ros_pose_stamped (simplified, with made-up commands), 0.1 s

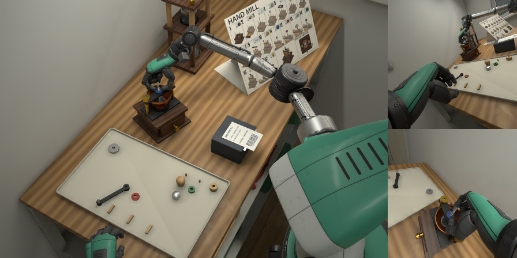R 621 -433 1003, -2 26 -96, 98 21 3, 8, tips 17 30 106, 18 61 108, 6 45 66, -10 42 59, -21 41 54. L 564 85 968, 1 -55 -83, -41 76 -51, 16, tips 15 -32 124, 21 -62 125, 4 -62 125, -13 -63 122, -28 -65 109. Base. Camera 256 473 2004, 16 -61 -78, -97 -25 -1
right_pose: {position: {x: 0.6206, y: -0.4331, z: 1.0035}, orientation: {x: -0.621, y: -0.772, z: -0.097, w: 0.093}}
right_gripper: {position: 0.0081}
right_thumb: {thumb_x: 0.0173, thumb_y: 0.0297, thumb_z: 0.1064}
right_index: {index_x: 0.0182, index_y: 0.0609, index_z: 0.1083}
right_middle: {middle_x: 0.0064, middle_y: 0.0446, middle_z: 0.0663}
right_ring: {ring_x: -0.0103, ring_y: 0.0416, ring_z: 0.0594}
right_little: {little_x: -0.0214, little_y: 0.0408, little_z: 0.0537}
left_pose: {position: {x: 0.5641, y: 0.0851, z: 0.9679}, orientation: {x: 0.200, y: -0.936, z: 0.283, w: 0.057}}
left_gripper: {position: 0.0156}
left_thumb: {thumb_x: 0.0153, thumb_y: -0.0316, thumb_z: 0.1243}
left_index: {index_x: 0.0210, index_y: -0.0623, index_z: 0.1250}
left_middle: {middle_x: 0.0038, middle_y: -0.0621, middle_z: 0.1253}
left_ring: {ring_x: -0.0126, ring_y: -0.0626, ring_z: 0.1216}
left_little: {little_x: -0.0278, little_y: -0.0650, little_z: 0.1092}
base: {forward: 0.0000, left: 0.0000, turn_left: 0.000}

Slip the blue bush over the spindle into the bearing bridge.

right_pose: {position: {x: 0.6208, y: -0.4333, z: 1.0023}, orientation: {x: -0.621, y: -0.772, z: -0.097, w: 0.093}}
right_gripper: {position: 0.0000}
right_thumb: {thumb_x: 0.0183, thumb_y: 0.0317, thumb_z: 0.1053}
right_index: {index_x: 0.0192, index_y: 0.0559, index_z: 0.1053}
right_middle: {middle_x: 0.0064, middle_y: 0.0436, middle_z: 0.0673}
right_ring: {ring_x: -0.0104, ring_y: 0.0415, ring_z: 0.0593}
right_little: {little_x: -0.0208, little_y: 0.0409, little_z: 0.0538}
left_pose: {position: {x: 0.5642, y: 0.0852, z: 0.9683}, orientation: {x: 0.200, y: -0.936, z: 0.283, w: 0.057}}
left_gripper: {position: 0.0157}
left_thumb: {thumb_x: 0.0154, thumb_y: -0.0314, thumb_z: 0.1243}
left_index: {index_x: 0.0210, index_y: -0.0624, index_z: 0.1248}
left_middle: {middle_x: 0.0039, middle_y: -0.0626, middle_z: 0.1250}
left_ring: {ring_x: -0.0126, ring_y: -0.0631, ring_z: 0.1217}
left_little: {little_x: -0.0278, little_y: -0.0642, little_z: 0.1092}
base: {forward: 0.0001, left: 0.0001, turn_left: 0.000}
